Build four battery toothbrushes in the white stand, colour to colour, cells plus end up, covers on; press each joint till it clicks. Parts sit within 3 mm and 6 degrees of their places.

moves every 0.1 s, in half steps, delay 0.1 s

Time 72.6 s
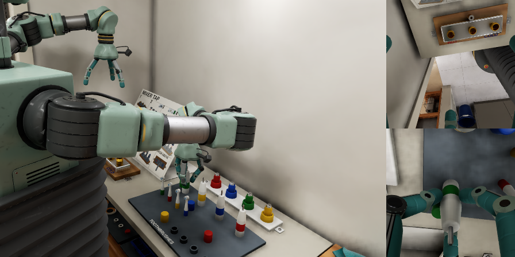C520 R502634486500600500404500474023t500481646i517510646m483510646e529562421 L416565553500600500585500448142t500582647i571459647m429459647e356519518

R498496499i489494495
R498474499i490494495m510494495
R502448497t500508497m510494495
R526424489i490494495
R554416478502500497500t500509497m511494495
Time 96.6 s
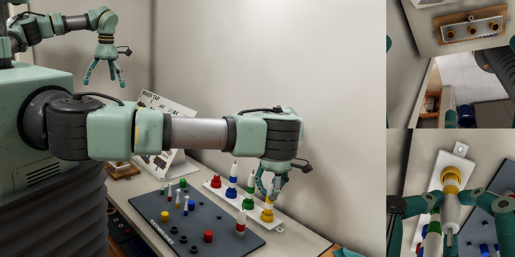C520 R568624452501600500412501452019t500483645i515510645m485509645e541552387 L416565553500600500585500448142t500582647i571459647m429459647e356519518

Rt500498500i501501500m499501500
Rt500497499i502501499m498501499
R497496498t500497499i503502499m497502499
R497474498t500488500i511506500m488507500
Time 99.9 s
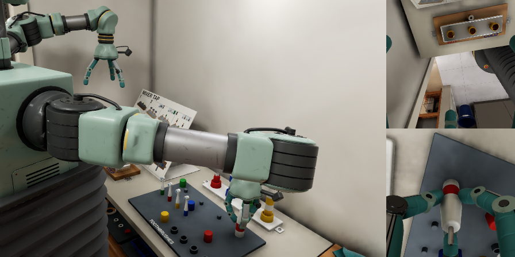C520 R543634432500600500411500454020t500482646i517509646m485509646e541554364 L416565553500600500585500448142t500582647i571459647m429459647e356519518

R490422533
R481414566502500497500i487493494
R473418600504498495500
R469424617505498494500e500466613
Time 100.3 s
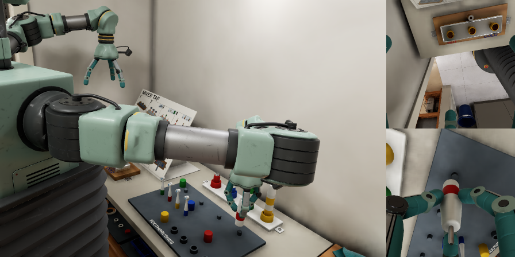C520 R542624438501600501411501454020t500482646i516509646m485509646e542550370 L416565553500600500585500448142t500582647i571459647m429459647e356519518

R467432628505498494500
R464440631506498492500
R463448632506498492500
R462452634507498490500
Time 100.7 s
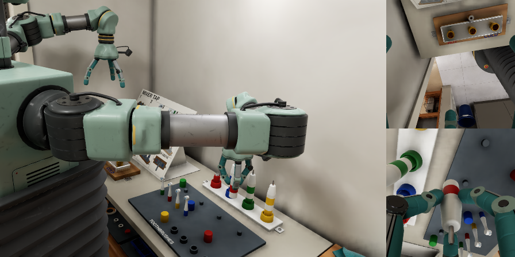C520 R537614458504600503412505453020t500482646i516509646m485509646e541545388 L416565553500600500585500448142t500582647i571459647m429459647e356519518

R462460637507498490500
R463470640507498490500
R463488640508500493500
R464508631508500493500
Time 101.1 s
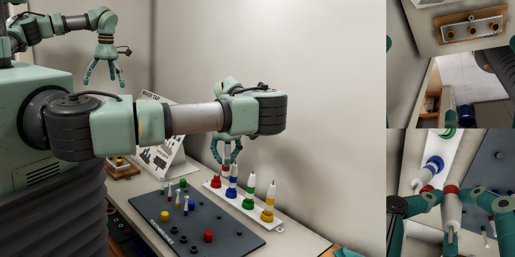C520 R532608483510599507413512453020t500482646i516509646m485509646e536543409 L416565553500600500585500448142t500582647i571459647m429459647e356519518

R471534601506500495500
R480548567
R489542534
hold
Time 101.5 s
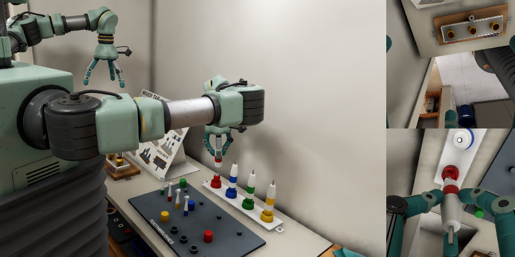C520 R528613496511599509413514453020t500482646i516509646m485509646e530547421 L416565554500600500585500448142t500582647i571459647m429459647e356519518

hold
R498500499501500498500
hold
hold
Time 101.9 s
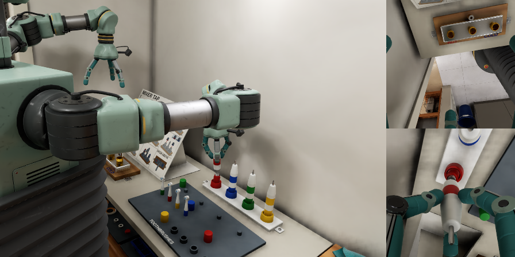C520 R528615498512599510413515453020t500482646i516509646m485509646e529548422 L416565553500600500585500448142t500582647i571459647m429459647e356519518

R498520499500500497500
R500538500498500496500
R501544498
R500532500
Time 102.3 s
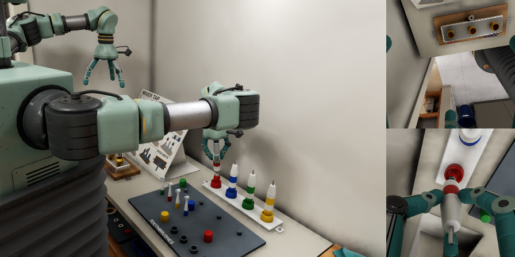C520 R528619498513599509413516453020t500482646i516509646m485509646e529550423 L416565553500600500585500448142t500582647i571459647m429459647e356519518

R503518500497500500500i487494493
R506506502496500505500
R509500502497500508500
R507498500497500510500
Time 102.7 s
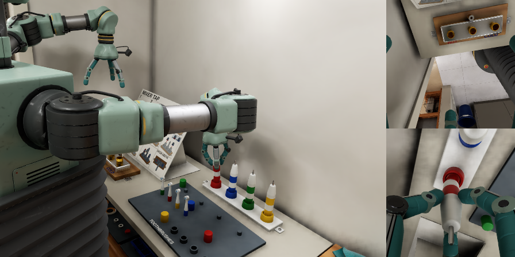C520 R529622498513599508413515453020t500482646i516510646m485509646e528552424 L416565553500600500585500448142t500582647i571459647m429459647e356519518

R506500499500500510500
R504500498498500509500
R503506502492500511500
R504508505483500512500
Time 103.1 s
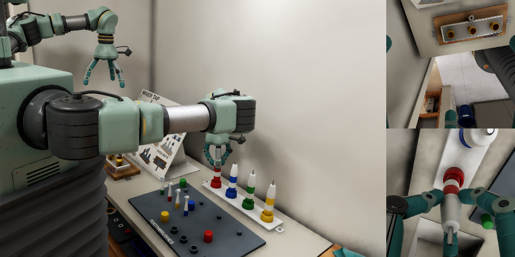C520 R530623499507600506412509453020t500482646i516510646m485509646e528553425 L416565553500600500585500448142t500582647i571459647m429459647e356519518

R501508506484500511500
hold
hold
hold
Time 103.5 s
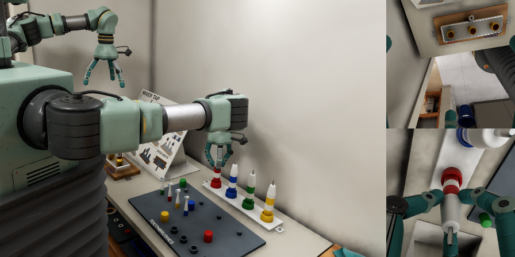C520 R530624500502600499412501452020t500482646i516510646m485509646e524553430 L416565553500600500585500448142t500582647i571459647m429459647e356519518

hold
hold
hold
hold
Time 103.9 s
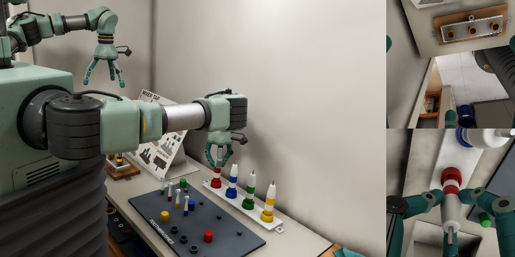C520 R530624499502600499412501452020t500482646i516510646m485509646e524553430 L416565553500600500585500448142t500582647i571459647m429459647e356519518

R500508497t500516492i478488487m522489487
R500518497t500526484i467482475m533483474
R498526496t500529481i465480470m536481470
R498534496
R498538496t500529481i463479468m537480468
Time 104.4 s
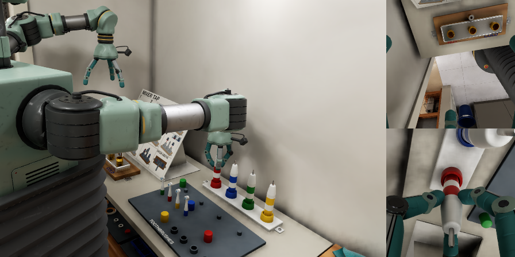C520 R530625500502600500412502452018t500484645i516509645m485509645e524554430 L416565553500600500585500448142t500582647i571459647m429459647e356519518

R501540496t500531478i462477465m538478464
R501540496t500532477i461477463m539477462
R499536494i460477463m540477462
R499522494
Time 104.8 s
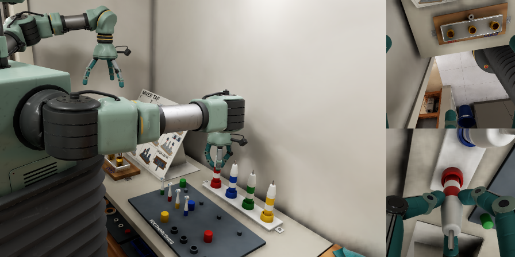C520 R530626500502600500412502452018t500484644i516509644m486509644e523555431 L416565553500600500585500448142t500582647i571459647m429459647e356519518

R500504493t500532477
R499494494
R499486494
R499482494
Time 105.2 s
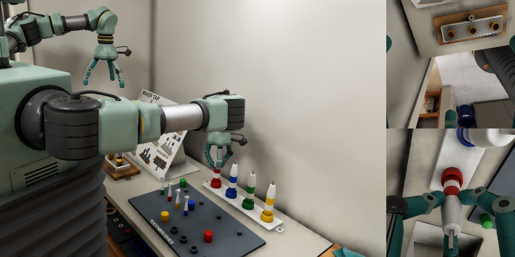C520 R530625500502600499412501452018t500484644i515509644m486509644e524554430 L416566554500600500585500448142t500582647i571459647m429459647e356519518

R499482494
hold
Ri460476462m540477461
R498494496
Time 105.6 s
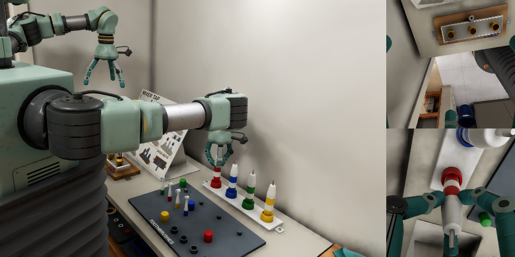C520 R530623499502600499412501452018t500484644i515510644m486509645e524553430 L416565553500600500585500448142t500582647i571459647m429459647e356519518

hold
hold
hold
hold
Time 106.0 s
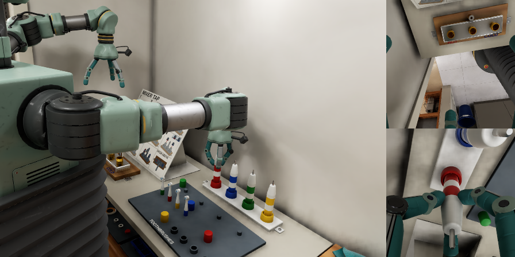C520 R530623499502600499412501452018t500484644i516509644m486509645e524552430 L416565553500600500585500448142t500582647i571459647m429459647e356519518

hold
hold
R499496494
hold
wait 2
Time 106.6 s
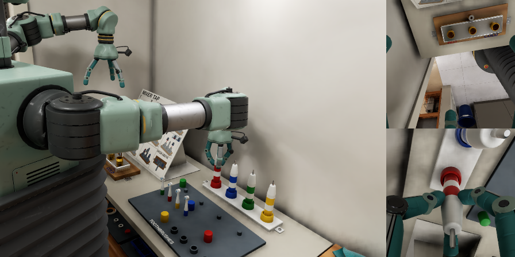C520 R530623499502600499412501452018t500484644i516509645m486509645e524552429 L416565553500600500585500448142t500582647i571459647m429459647e356519518

R500506497t500526484i467481474m533481473
R501512498500500503500t500509496i487492494m513492494
R501512498t500499500i500500501m500500501
Rt500498500i501501500m499501500
Rt500498499i502502499m498502499
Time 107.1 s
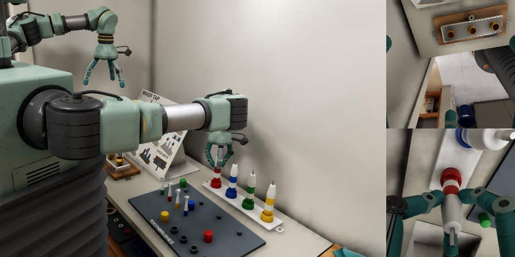C520 R531625499500600499412500452021t500482645i517510646m484509646e524554430 L416565553500600500585500448142t500582647i571459647m429459647e356519518

R498496496t500497499i503502499m497502499
R498474496t500491500i507504500m492505500
R498444496t500491502i507504501m492505501
R500408497i505503501m494503501
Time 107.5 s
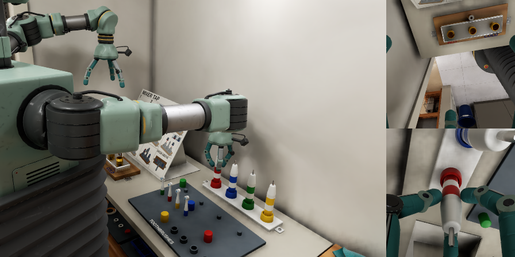C520 R531622499500600499412500452036t500474645i523513645m478513645e524552429 L416565553500600500585500448142t500582647i571459647m429459647e356519518

R495384494i502501501m497501501
R471386486
R443404472
R413446459t500499500
